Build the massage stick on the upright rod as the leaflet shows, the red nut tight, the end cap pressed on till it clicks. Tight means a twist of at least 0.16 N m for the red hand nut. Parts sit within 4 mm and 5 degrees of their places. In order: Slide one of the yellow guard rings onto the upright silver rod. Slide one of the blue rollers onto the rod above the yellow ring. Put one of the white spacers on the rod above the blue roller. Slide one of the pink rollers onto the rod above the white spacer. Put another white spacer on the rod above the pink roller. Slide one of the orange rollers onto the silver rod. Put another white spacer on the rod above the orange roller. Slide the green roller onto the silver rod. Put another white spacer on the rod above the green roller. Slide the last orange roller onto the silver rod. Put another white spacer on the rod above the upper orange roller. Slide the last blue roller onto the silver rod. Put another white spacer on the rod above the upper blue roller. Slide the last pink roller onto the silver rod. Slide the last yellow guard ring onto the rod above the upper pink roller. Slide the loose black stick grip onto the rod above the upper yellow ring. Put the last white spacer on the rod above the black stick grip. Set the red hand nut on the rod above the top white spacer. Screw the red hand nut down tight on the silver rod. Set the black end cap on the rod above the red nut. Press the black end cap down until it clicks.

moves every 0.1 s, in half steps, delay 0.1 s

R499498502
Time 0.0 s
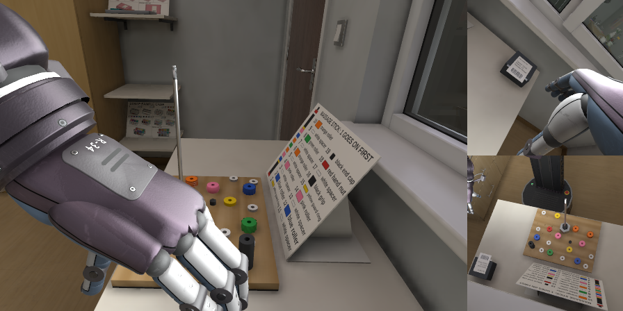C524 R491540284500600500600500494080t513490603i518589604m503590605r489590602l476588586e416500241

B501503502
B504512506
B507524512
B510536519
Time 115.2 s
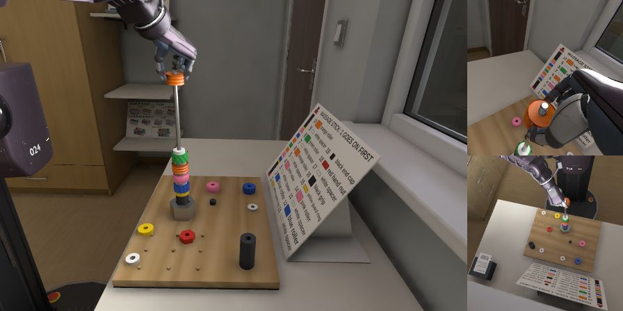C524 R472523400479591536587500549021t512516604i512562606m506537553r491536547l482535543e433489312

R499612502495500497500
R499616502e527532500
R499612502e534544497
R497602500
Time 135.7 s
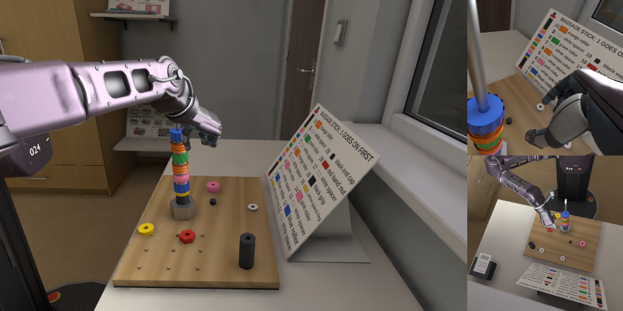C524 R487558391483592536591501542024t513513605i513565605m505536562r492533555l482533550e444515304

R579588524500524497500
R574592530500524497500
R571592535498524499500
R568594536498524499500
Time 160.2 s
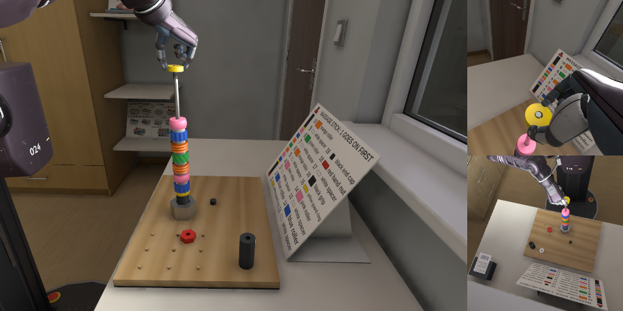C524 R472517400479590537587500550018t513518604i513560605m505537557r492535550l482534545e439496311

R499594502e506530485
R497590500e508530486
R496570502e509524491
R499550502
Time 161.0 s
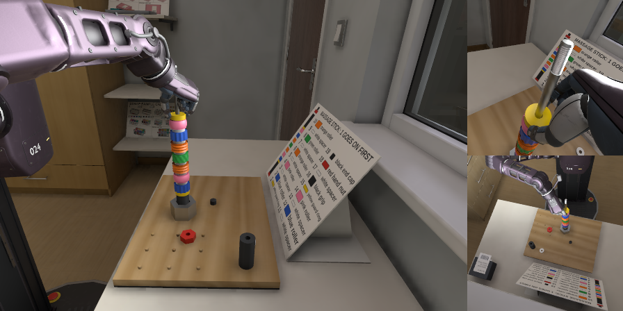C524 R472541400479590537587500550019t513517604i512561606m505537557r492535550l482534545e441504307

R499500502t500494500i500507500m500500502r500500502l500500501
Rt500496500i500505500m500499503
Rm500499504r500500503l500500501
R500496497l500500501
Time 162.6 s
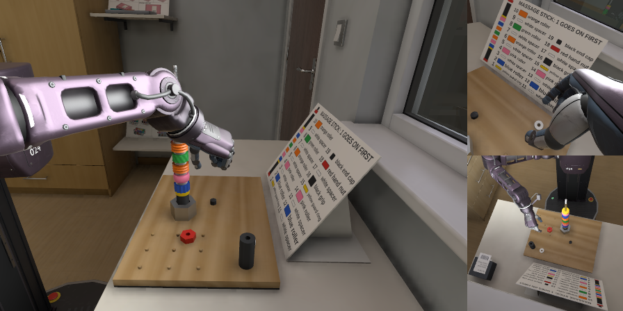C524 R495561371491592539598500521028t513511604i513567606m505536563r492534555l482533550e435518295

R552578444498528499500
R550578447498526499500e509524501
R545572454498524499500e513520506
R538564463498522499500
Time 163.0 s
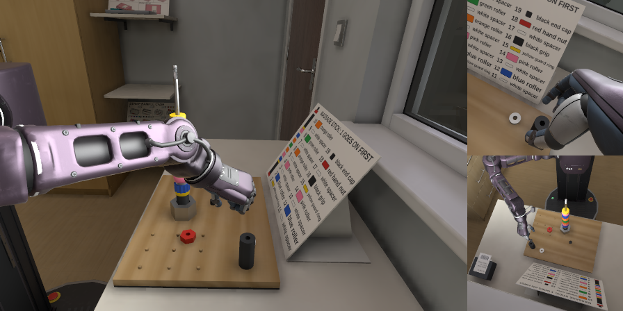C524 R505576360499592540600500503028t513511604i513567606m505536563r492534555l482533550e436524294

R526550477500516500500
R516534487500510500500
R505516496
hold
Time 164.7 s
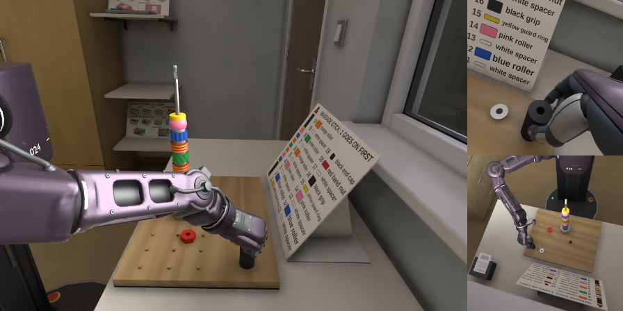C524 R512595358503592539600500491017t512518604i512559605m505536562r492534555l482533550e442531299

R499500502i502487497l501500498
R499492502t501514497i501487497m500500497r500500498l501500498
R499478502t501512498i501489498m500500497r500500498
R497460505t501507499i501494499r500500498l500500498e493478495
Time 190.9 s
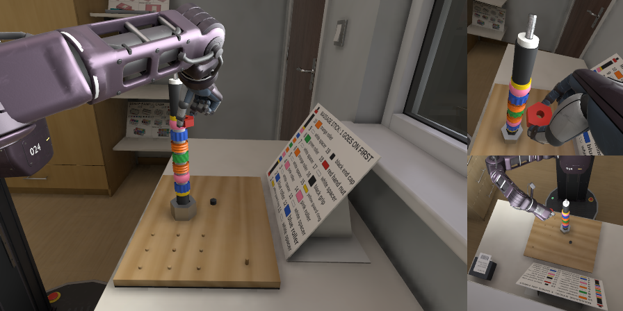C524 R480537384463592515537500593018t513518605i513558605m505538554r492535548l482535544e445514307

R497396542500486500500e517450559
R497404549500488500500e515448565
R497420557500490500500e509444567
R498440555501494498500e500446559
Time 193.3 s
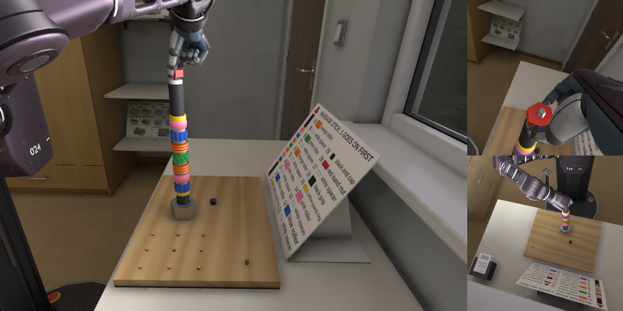C524 R472518401462592511526500596017t513518605i512559605m505538554r492535548l482535544e447497322

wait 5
R497498500500526500500
R497498498499554502500
R493498495500588500500e433454450
R492498494500612500500e407426459
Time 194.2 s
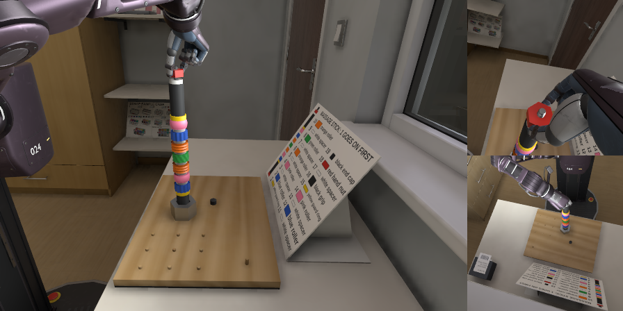C524 R472518401465592518548501588017t512518605i512559605m505538554r492535548l482535544e444496319

R490498497500626500500t501508498i502491498e386400488
R488498499503628500500t501509498i502490498r500501499e378384531
R490498500503624500500t501511497i502488497m500500499l500500499e393394561
R491498499503618500500t502513497i502486496e431424574
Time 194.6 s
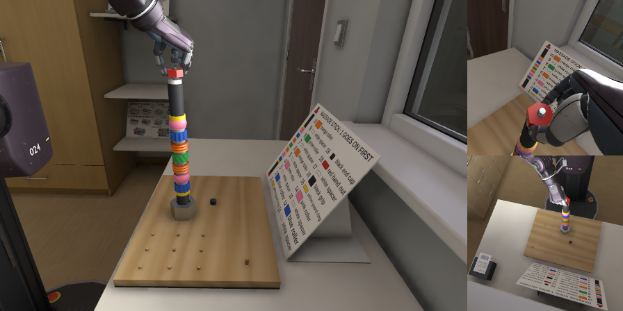C524 R472518401489592539597501525017t511519604i513559606m505538554r492535548l482535544e425478317

R493498500501618498500t503514497i502485496e477452584
R495498504501624498500e502464604
R495498507500612497500i501485496
R494498508500592497500t503513497i500487496
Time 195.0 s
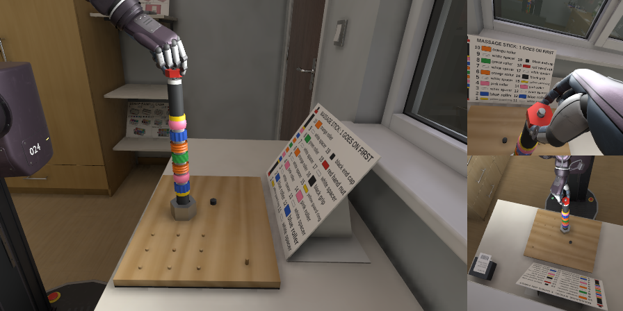C524 R471518401521591536586501448016t511519604i514558605m505538553r492536547l482535543e417467332

R494498505500556497500t501506499i500494499
R496498502500520500500t500499500i501501500
R498498499500496500500t500497500i502503500
R498498499500484500500t500495500i501504500
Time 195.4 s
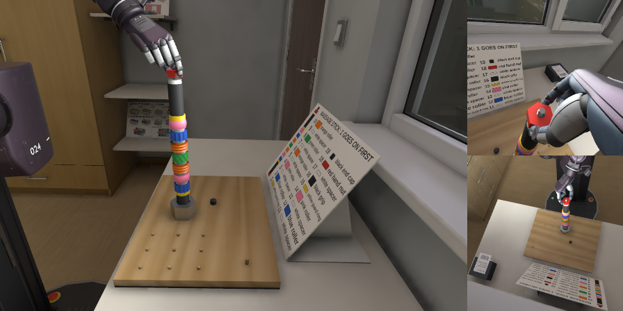C524 R471518401532591528565500424018t511518604i513560606m505538553r492536547l482535543e415463347

R500500500500474500500t501494500i500506500m500499503r500499502l500499502
R502500501499462502500t501496500i499505500m500500505r500499504l500499503
R503500500499436502500m500500505r500499503e538536412
R506500499500406500500t501500500i499501500m500500505r500498503l501499504e563572373
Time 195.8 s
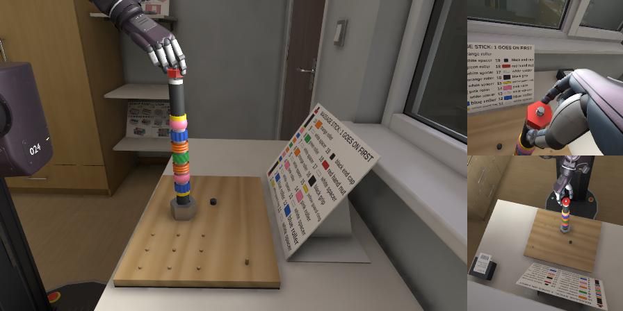C524 R471518401526591533579500439026t512513604i514566606m505537557r492535550l481534545e417465341

R508500499502386501500m500499504r500499504e579606360
R511500498502378501500m500499504l501499503
R509500501500378500500
R508500506501378498500r500500502l500500501
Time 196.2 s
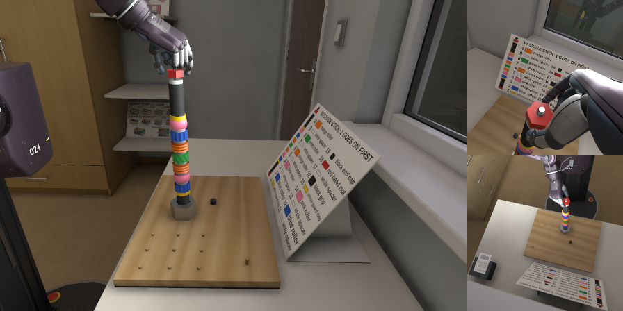C524 R472518401495591541599501510026t512513604i513566606m505536562r492534554l482533549e430482317

R507500507501378498500l500500501
R507500507503378500500t501502501i500498500
R504500508502390501500t501505501i500495500e566554545
R501500508502412501500t500505500i500495500e552532551
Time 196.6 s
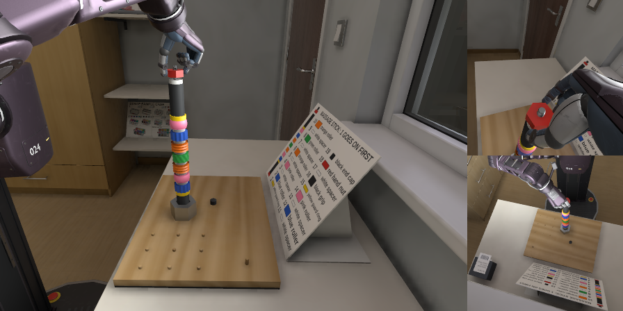C524 R472518401466591525562501579025t513513605i513565606m505536562r492534555l482533550e443499314

R497498508501446498500t500505500i500495500
Rt500505500i500494500
R497498500498512499500i500494500
R497500498500540500500t500502499i500497499
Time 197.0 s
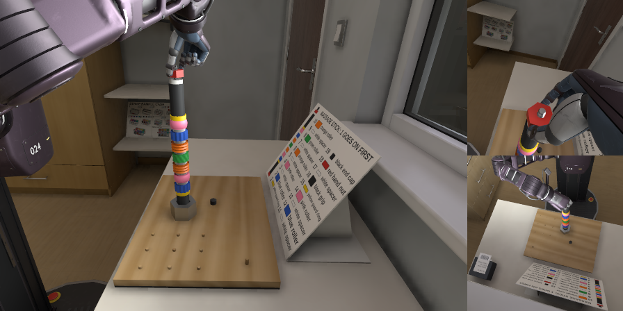C524 R472518401460591514534500594018t513518605i513560606m505536562r492534556l482533550e450504321

R495500497498574499500t501508498i501492498m500500499r500500499l500500499
R493500495498602499500t501514496i501487496m500500497r500500497l500500498e431448449
R491498496500620500500t502516496i502485496l501500498e419424465
R488498496501624498500t502516496m500500497l501500498e420412495
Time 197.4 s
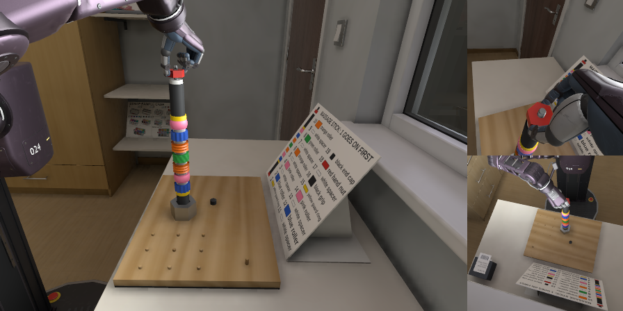C524 R472518401473591531577501563016t512519604i513559605m506536561r492534554l482533549e443498313

R488498499501624498500i502485496m500500497r500500498l501501498e429402531
R489498502501626498500r500500498e436396570
R490498503500626500500m500500497r500500498l500500498e446398604
R492500504500626500500e451408632
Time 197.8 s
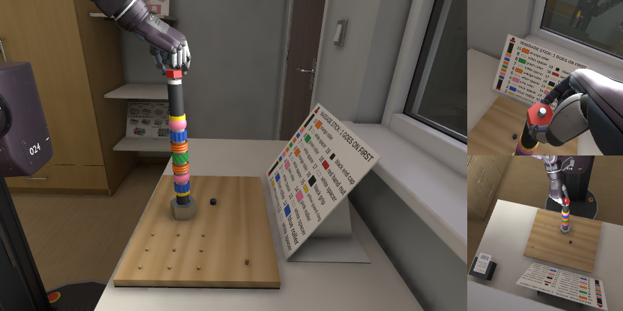C524 R471518401505591542599501486016t512519604i513559605m506536557r492534551l483533547e429480318

R493500507498612499500m500500497r500500498l500500498e446424638
R493498507498590499500t503514497i501486497e444444627
R495498504498554499500t501506499i500494499m500500499r500500499e458468583
R497498500500520500500t500499500i500501500m500500502r500500501l500500501
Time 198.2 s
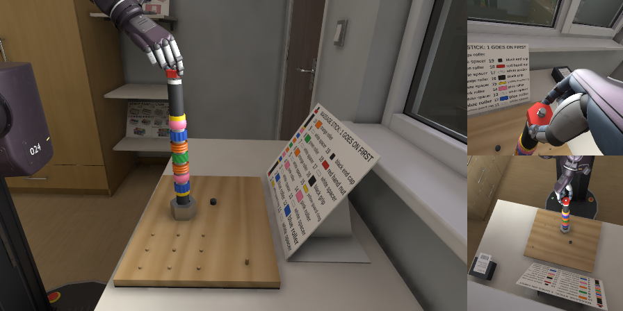C524 R471518401531591528568500426016t512519604i513559605m506537554r492533550l482533545e418465342

Rt500497500i501502500m500500502
Rt500496500i501504500
Rt500494500i500506500m500500502r500500502l500500501
R499500504t501496500m500500504r500500503l500500503
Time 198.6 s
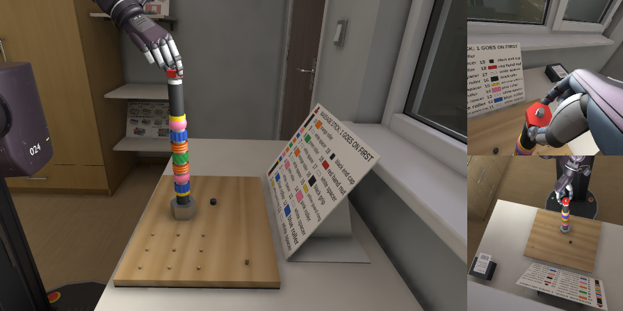C524 R471518400532591527565500424021t512516604i513562606m506536556r492533551l482533546e416463346

Rm500500505
R500500503500498500500i500501500r500501503l500500503
R502500501500480500500r500500502
R504500501500456500500m500500501
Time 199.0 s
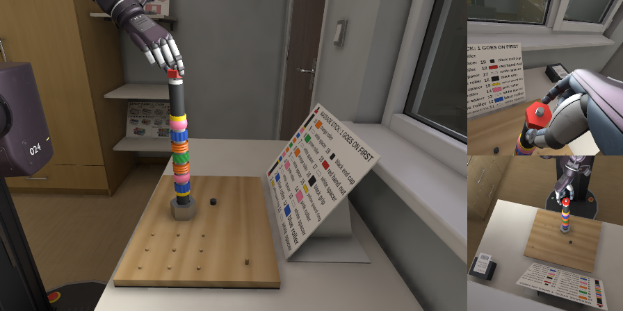C524 R471518401532591528566500425026t513513604i513566606m506536561r492534554l482533549e416464346

R506500499500422500500
R507500497500394500500e560574363
R507500497500378500500m500500501e583612355
R511500498502372501500
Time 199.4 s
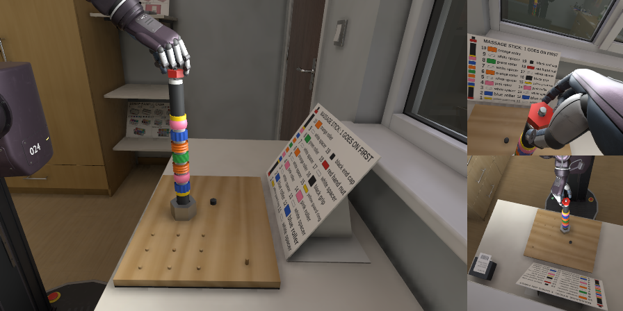C524 R471518401512591540596500472026t513513604i513566606m506536562r492533555l482533549e422470329

R510500503502374501500
R508498506500374500500
R506500509501376498500
R506500509503374500500t500501500i500499500e575570533
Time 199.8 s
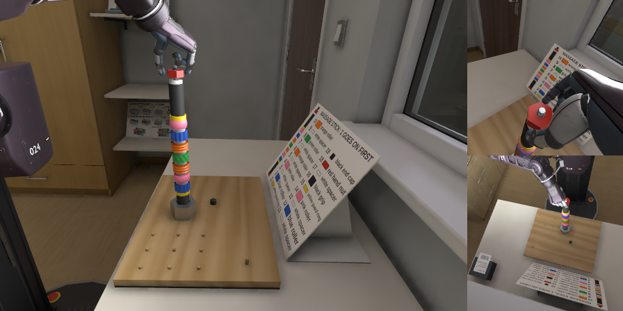C524 R472518401477591534585501553026t513513604i513566606m506536563r492533555l482533549e437493312

R503500510503384500500t500505500i500495500e567548555
R500498507503404500500e554530562
R495500507501438498500i500495500
R496500502t500504500i500494500
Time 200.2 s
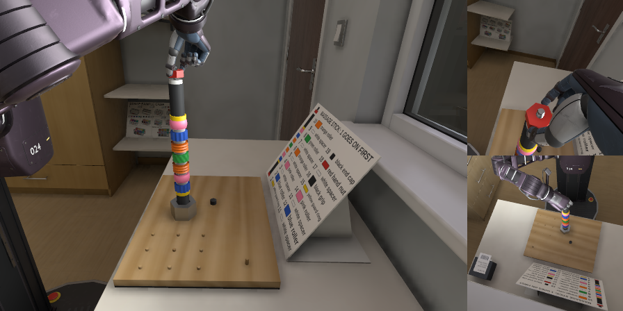C524 R473518401459590513530500595020t513516604i513562606m506536563r492533555l482533549e450503321

R497498500500510500500t500504500i500494500
R497498498500542500500t500499500i500494500
R495500497498574499500t500504499i500495498m500500499e452470444
R493500495498604499500t502510498i501490497m500500498r500501498l501500499
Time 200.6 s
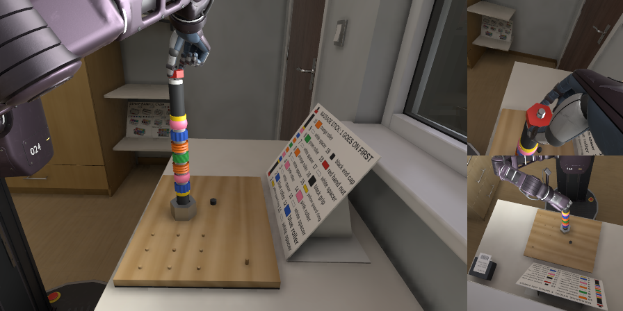C524 R472518401461591517540500592018t512516605i513558606m506536563r492533555l482533549e450504321

R492500494498622499500t502518496i501487495m500500497r500500497l501500498
R490498497501626498500t502516496e415414482
R490498500501626498500i501486496m500500497r500500498l500500498e420398519
R490498500501630498500t502515497m500500497r500500498l500500498e436400555
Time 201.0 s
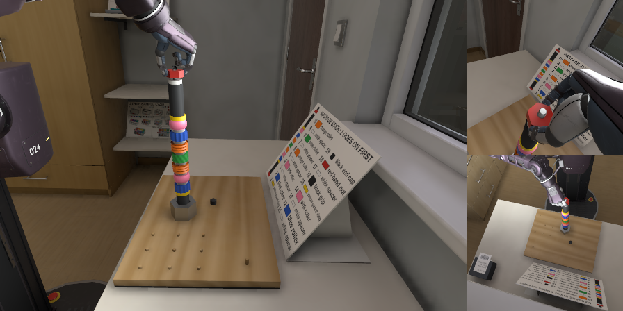C524 R472519401485591538593501536016t512518604i512558605m506536560r492533552l483533548e436492312

R490498503500632500500r500500498e451404593
R492498504500632500500m500500497r500500498l500500498e450404629
R493498507498622499500e444414644
R493498507498598499500m500500497r499500498l500501498e441436635
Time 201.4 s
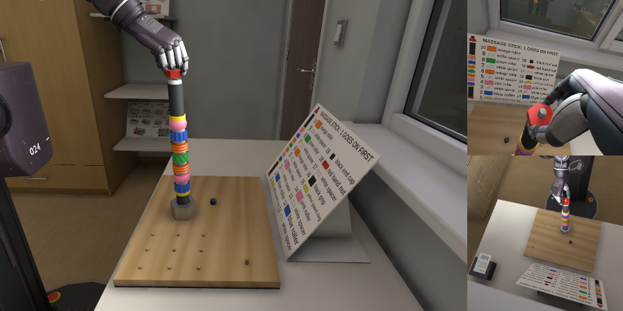C524 R472518401519591537588501452016t512518604i512558605m506536556r492533550l482533546e425472328

R495498504498564499500t501507499i501492499m500500499r500500499l500500499e452460599
Rt500499500i500499500m500500502r500500501l500500501
R500498500500500500500t500498500i500502500m500500502
R500500500500486500500t500496500i500504500
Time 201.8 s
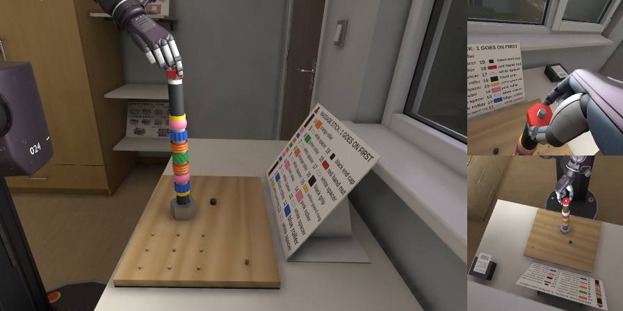C524 R471518401532591527564500423018t511517604i512559605m506536556r492533550l482533545e416463347

R500500500500476500500t501495500i500506500m500500502r500500502l500500501
R500500500500464500500t501496500i500506500m500500504r500500503l500499502
R502500501500440500500m500500504l500499503
R506500499500408500500m500500504r500501503l500500503e555566377
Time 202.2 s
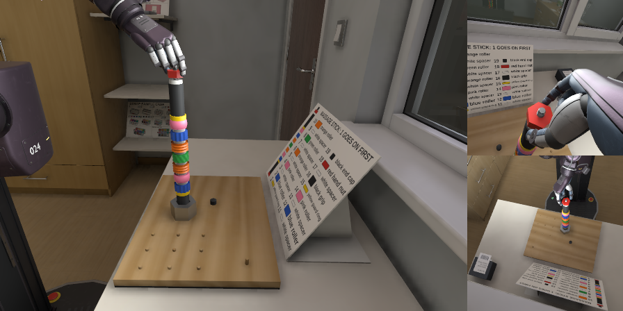C524 R472518401526591533578500437025t512513604i512565605m506536559r492533552l482533547e417464341

R507500497502384501500r500500502e579606357
R510500497502376501500
R510500500500376500500
R508500506500376500500r499500501l500500501
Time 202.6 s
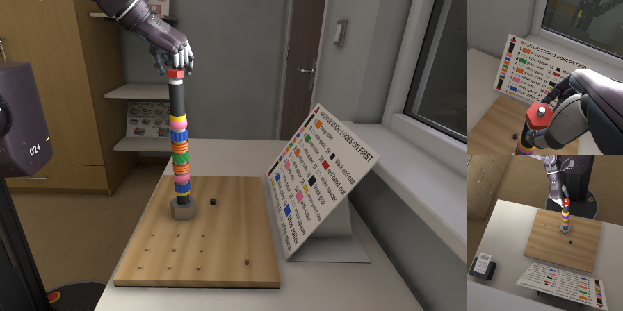C524 R472518401496591542600501508027t512512604i512567605m506536562r492533555l482533549e429481318

R507500507500376500500
R507500507502376501500
R504498508503382500500t500505500i500495500
R500500510503402500500e557538558
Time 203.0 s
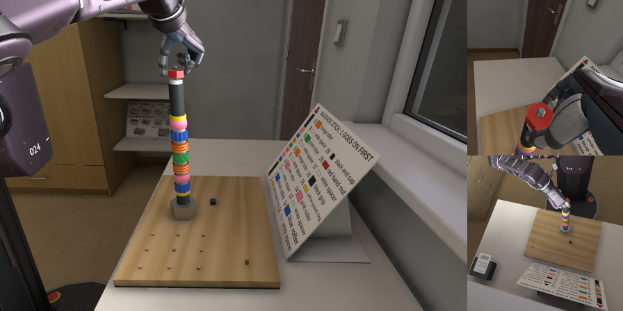C524 R473518401466591525562502578027t512512604i512567605m506536562r491533556l482533550e443499314

R497500508503432500500t500505500i500495500
R495500504501466498500t500504500i501494500
R496498499500502500500t500504500
R497498498498534499500t500504500i500495500
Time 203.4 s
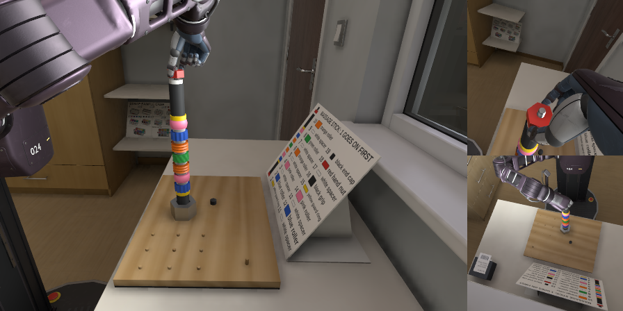C524 R472518402459590512527500596018t513517604i512560605m506536562r491533556l482533550e452505323

R497500498498566499500t500502499i500497499
R495500497498598499500t502508499i501491498m500500499r500500498l501500499e437456441
R492500494500618500500t502514497i502486496m500500497l501500498
R490498497501622498500t502515497i502486496r500500497
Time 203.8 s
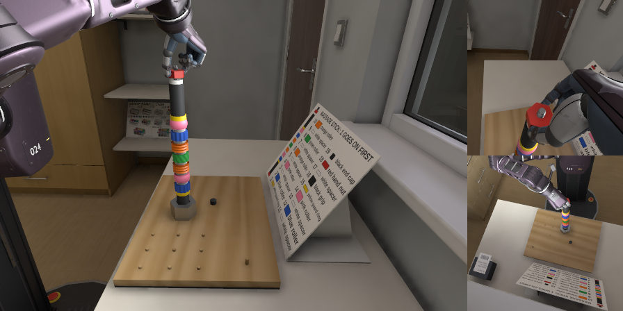C524 R473519401469591528570501572017t512518604i513559605m506536562r491533555l482533550e445500315

R490498500501626498500t502516496i502485496m500500497l501500498e425404513
R492498501500628500500m500500497r500500498l501500498e431392552
R490498503500628500500r500500498
R490498503498630499500t503515497m500500497r500500498l500500498e445400623
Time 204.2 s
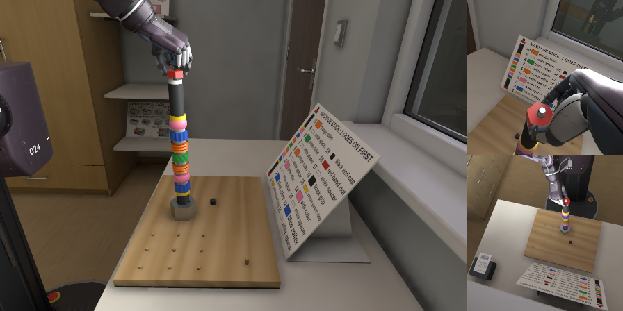C524 R472519401500591542600501497016t512519604i513559605m506536558r491533552l483533547e431483316

R491498506500622497500e444412642
R493498507498604499500m500500497r500500498l500500498e443432636
R495498507498572499500t502509498i501491498m500500499l500500499e451456607
Rt500501500i500498500m500500501r500500501l500500501e471480555
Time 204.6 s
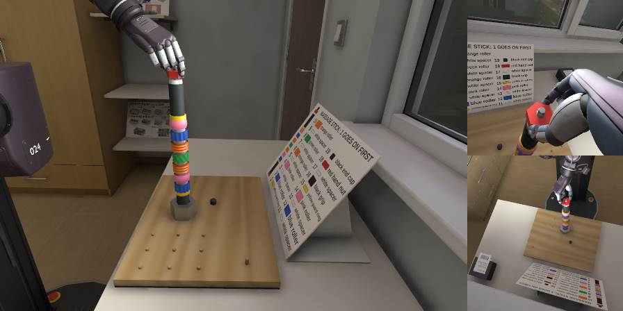C524 R471519401530591530571500429016t512519604i513559605m506536555r492533550l482533545e420466340

R498498499500508500500t500498500i500502500
R498498499500498500500t500496500i500504500
Rt500495500i500506500m500500502r500500501
Rt501495500m500500504r500500502l500500501
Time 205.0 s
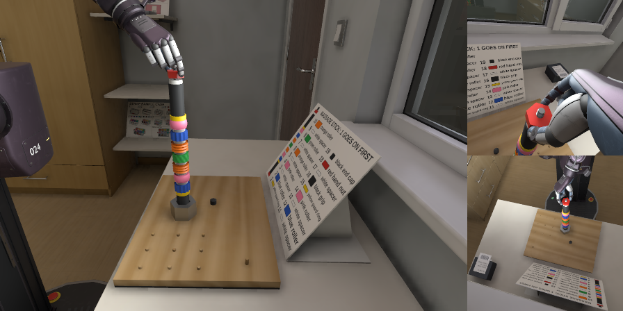C524 R472518401532591527565500424020t512516604i513562605m506536556r492533551l482533547e416464346

Rt501497500m500500505r500501503l501499502
hold
Rm499500503r500500502l501500502
R500502503r500500501
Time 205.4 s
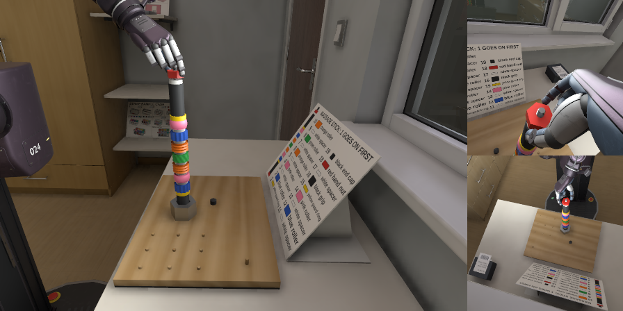C524 R471518401532591527565500424026t513512604i513566606m506536561r492534554l482532548e416464346

Rr500500501l500500501
R502502501l500500501
hold
hold
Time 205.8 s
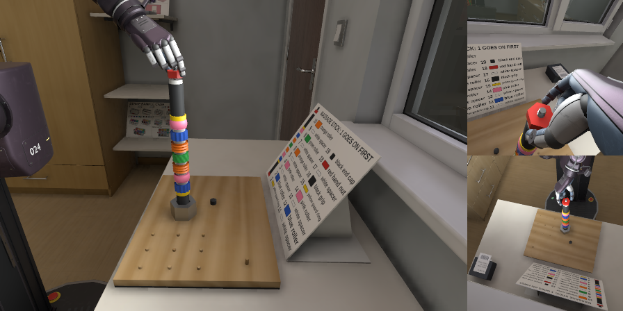C524 R472519401532591527565500424026t513512604i513566606m505536562r492534555l482533550e416464347

hold
R499500502500474500500
R500500500500444500500
R504500498502410501500e545550377
R505500496502388501500e567586356
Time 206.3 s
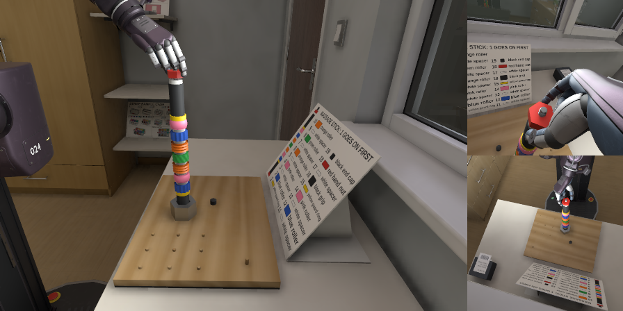C524 R472519401527591532577500436026t513512604i513566606m505536562r492534555l482533550e418465340

R510500497500376500500e581616361
R510500500500374500500
R510498503500374500500
R507498507502374501500
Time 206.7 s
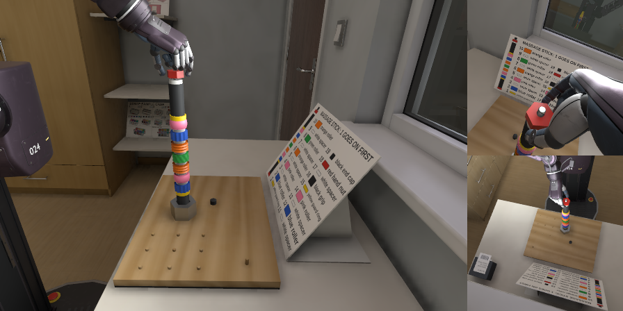C524 R472519401495591541600501510026t513512604i513566606m505536562r492534555l482533550e432484315

R506498509502374501500
R506500509503374500500t500505500i500495500e573566542
R503500510503390500500e562542558
R499500509503414500500t500505500i500495500e548524561
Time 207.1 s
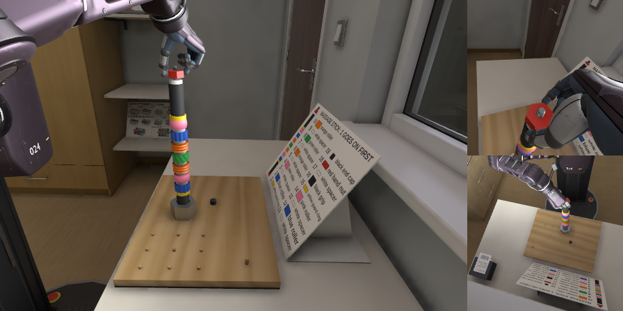C524 R473519401465591524560502580025t513513604i513565606m505536562r492534555l482533550e446501315

R497498505501448498500t500504500i500494500
R496500502501482498500t500504500i500494500
R496500499500520500500t499499500i499494500
R497500498498550499500t500504499i500495499
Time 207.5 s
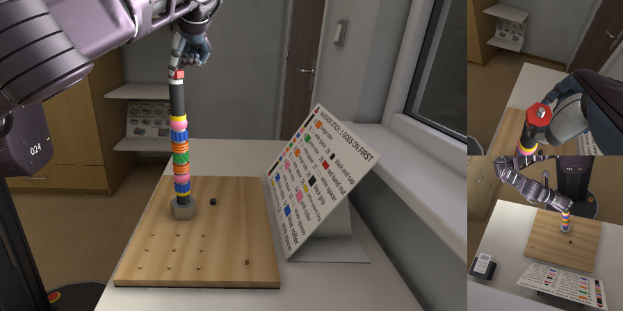C524 R473519402459590510524500597018t513517605i513559606m505536562r492534555l482533550e452504323

R495500497498584499500t501511498i501490497m500500498r500500498l500500498
R493500495498610499500t502518496i502486495m501500497e425444440
R491498496501626498500r500500497l501500498e412422458
R488498496501628498500t502517496i502485496m500500497l501501498e414406490
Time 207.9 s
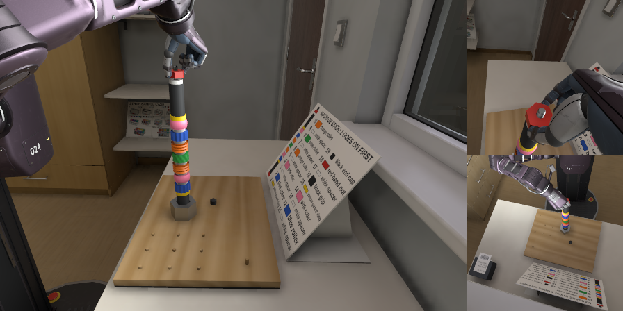C524 R473519401468591527567501574017t512517604i513557605m505536561r492534554l482533549e443499314

R488498499500628500500m500500497r500500498e422398531
R492498501500630500500r500500498l500500498e445404567
R492498504500632500500e451402605
R493498507500632497500m500500497r500500498l500500498e450406636
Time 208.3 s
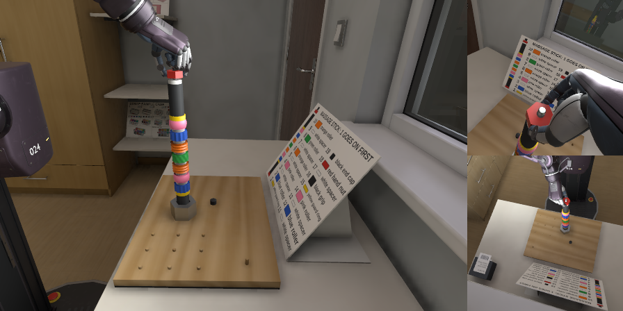C524 R472519401499591542600501499016t512518604i513558605m505536557r492534552l483534547e429480318

R493498507500616497500e446420643
R493498507498592499500t503513497i501487496m500500498r500500498e444442632
R495498504498554499500t501506499i500494499m500500501r500501500e458466583
R497498500500518500500t500499500i500501500m500500502r500500501l500500501
